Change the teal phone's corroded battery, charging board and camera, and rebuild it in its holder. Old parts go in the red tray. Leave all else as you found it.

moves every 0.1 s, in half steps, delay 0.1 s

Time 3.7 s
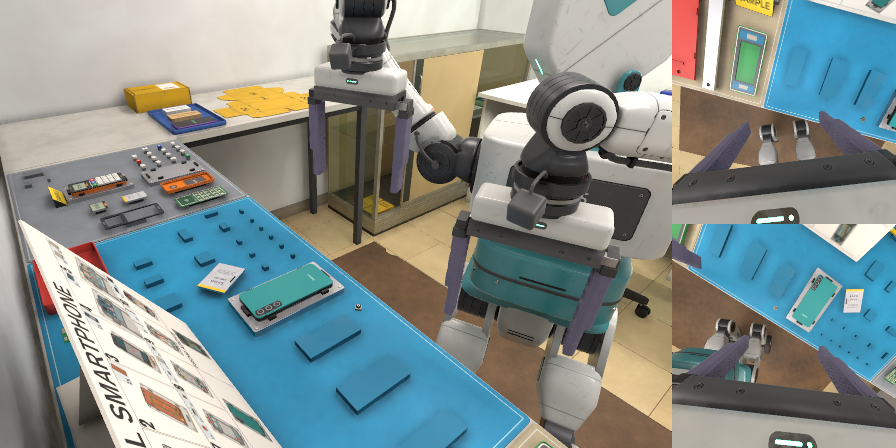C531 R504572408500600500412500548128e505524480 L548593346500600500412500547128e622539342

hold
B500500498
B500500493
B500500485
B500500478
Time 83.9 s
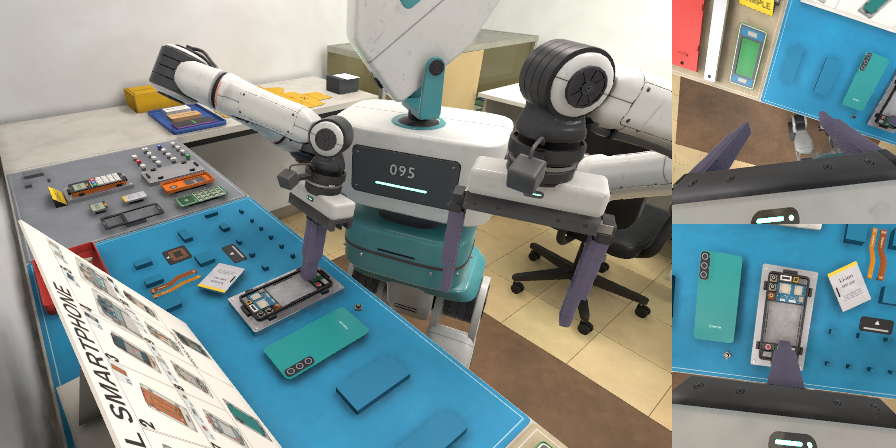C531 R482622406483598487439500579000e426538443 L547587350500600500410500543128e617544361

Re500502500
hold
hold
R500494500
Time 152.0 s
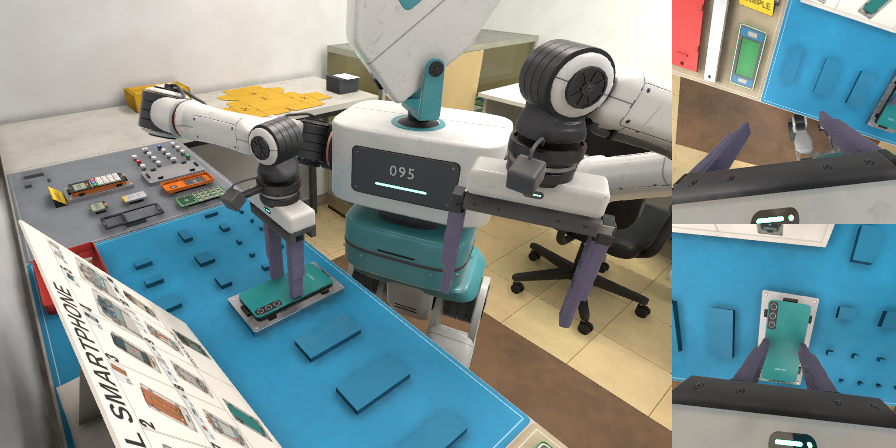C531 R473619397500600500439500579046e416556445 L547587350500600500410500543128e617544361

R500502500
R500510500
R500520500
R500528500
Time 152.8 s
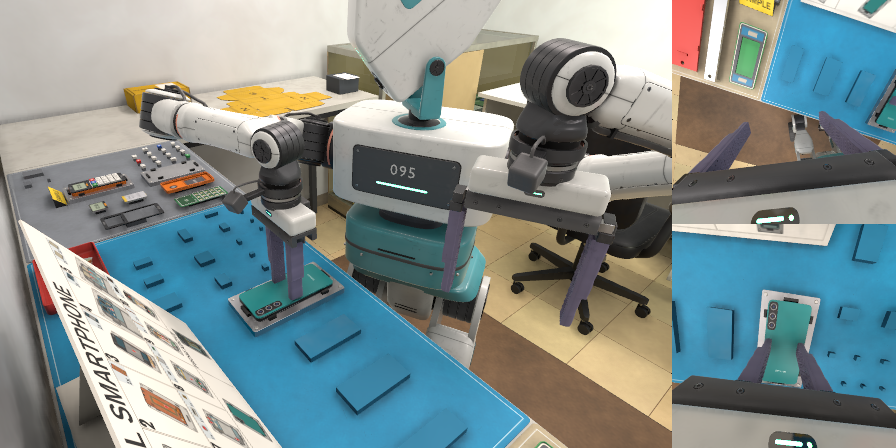C531 R474621397500600499439500579046e415557445 L547587350500600500410500543128e617544361

R499506501
R499502501
hold
hold
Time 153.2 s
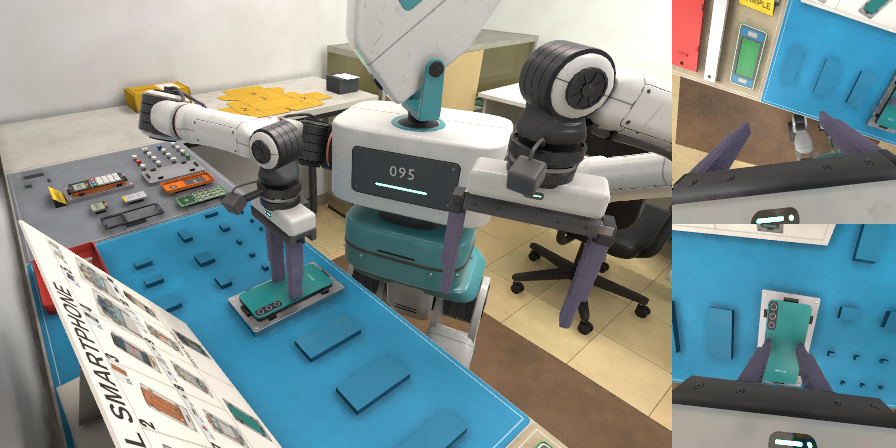C531 R474621397500600500439500579046e415557445 L547587350500600500410500543128e617544361

hold
R499490501e501488504
R499474504500500500540
R503446514500500500540
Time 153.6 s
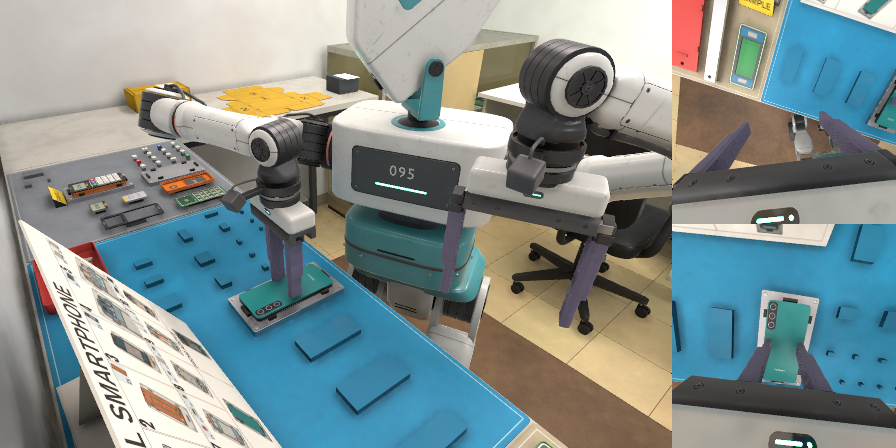C531 R473619398500600500439500579046e415556445 L547587350500600500410500543128e617544361

R504426527500500500540
R504418533500500500540
R504422533500500500540e508464523
R504442524501500501540e508470517
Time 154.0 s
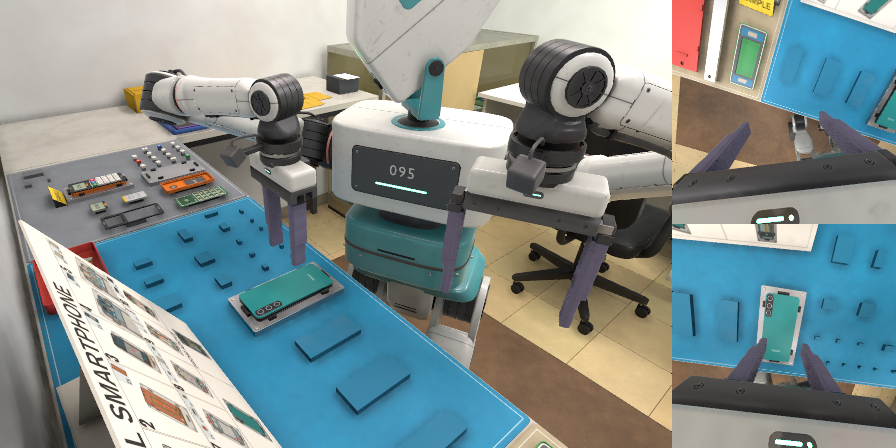C531 R474603403500600499439500579074e416550449 L547587350500600500410500543128e617544361

R503464514501500501540
R500484506501500499525
R500496503
hold
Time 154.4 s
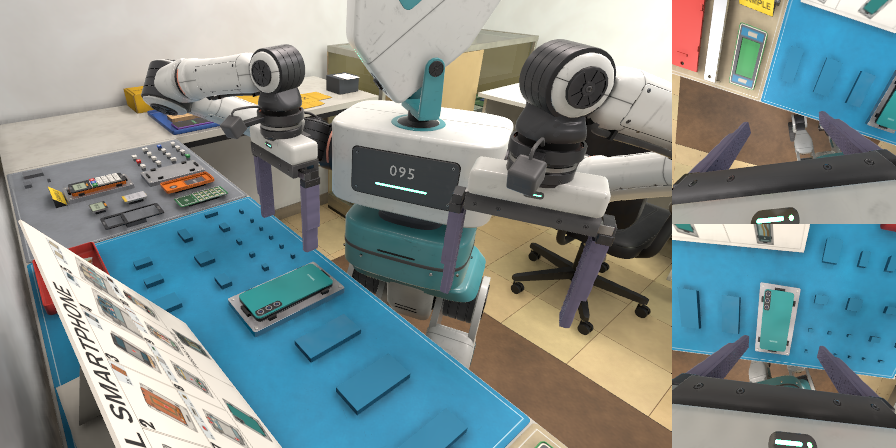C531 R474596406500600500439500579128e417546452 L547587350500600500410500543128e617544361

hold
hold
hold
hold
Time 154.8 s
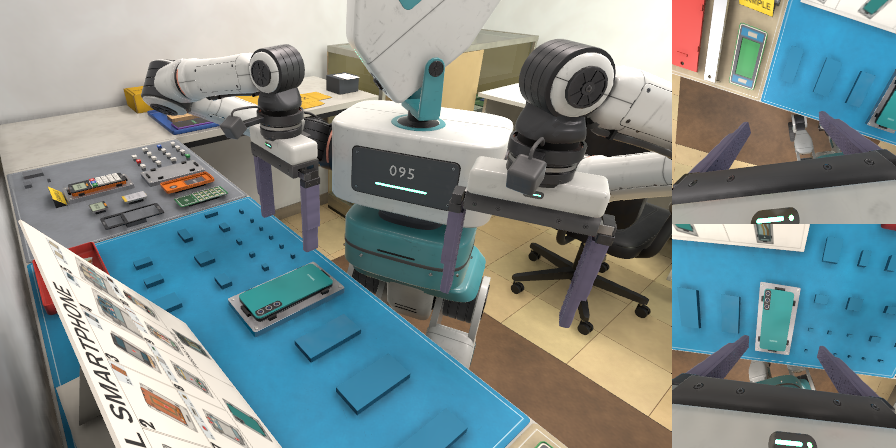C531 R474596406500600500439500579128e417546452 L547587350500600500410500543128e617544361

hold
hold
hold
hold
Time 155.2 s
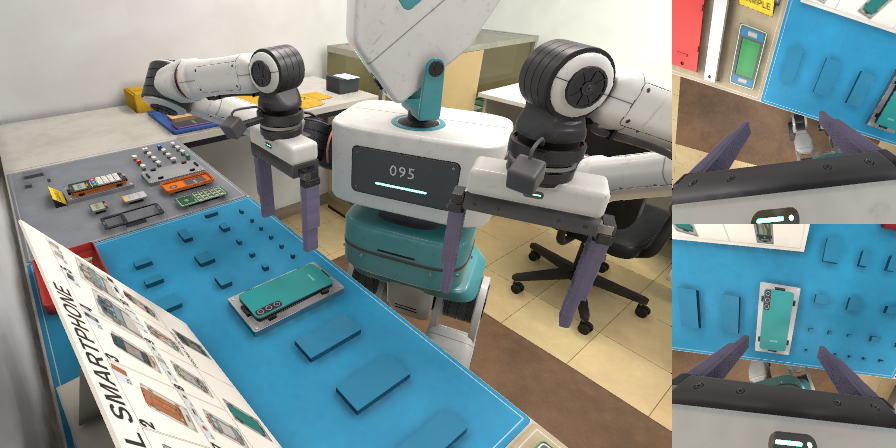C531 R474596406500600500439500579128e417546452 L547587350500600500410500543128e617544361

done
